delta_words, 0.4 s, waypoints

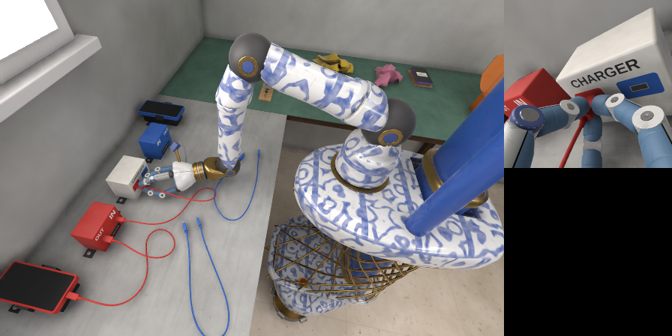R -287 598 429, -97 12 -23, 1 89 45, 7, tips 0 -8 146, 9 7 147, -9 11 147. Base. Camera 1447, 4 76 64, 100 -5 0

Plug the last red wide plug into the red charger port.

R right 2 down 3 tipaway 0 open 8t500494500i504503500m495501499 B500500500
